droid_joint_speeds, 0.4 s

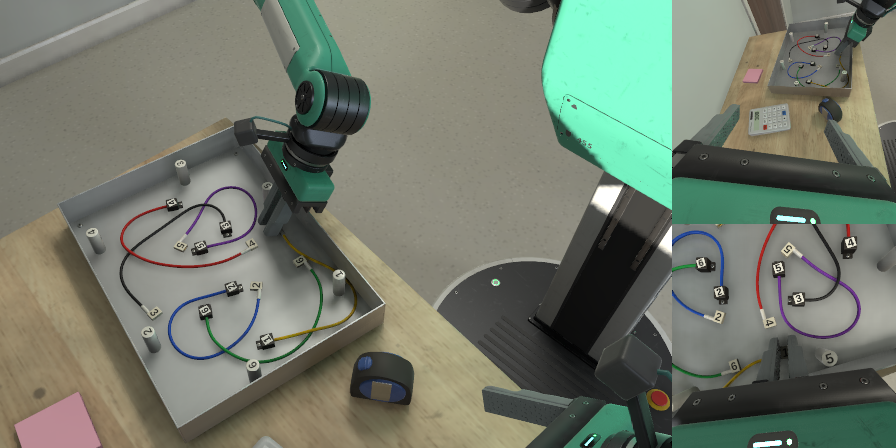R joints 47 74 -63 139 -136 86 84, 448 -345 20, 43 -17 -89, -34 -94 1, 11. L joints 57 28 -31 106 87 -82 134, 597 56 256, 17 -81 -56, -92 7 -38, 110. Torso joints 589. Camera 789 118 748, -44 -43 -79, -70 71 0

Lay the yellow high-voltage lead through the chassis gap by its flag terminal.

[0.00, 0.00, 0.00, 0.00, 0.00, 0.00, 0.00, 0.77, 0.00, 0.00, 0.00, 0.00, 0.00, 0.00, 0.00, 0.00, 0.000]
